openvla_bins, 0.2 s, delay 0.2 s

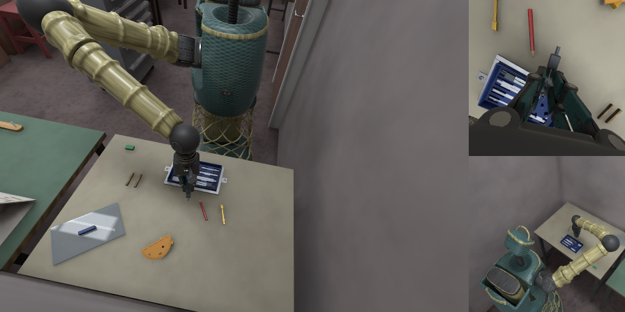R -168 102 772, -12 65 75, -99 1 -16, 15. Base. Camera 776, 10 -59 -80

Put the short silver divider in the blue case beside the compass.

135 119 137 133 87 84 21 128 128 128
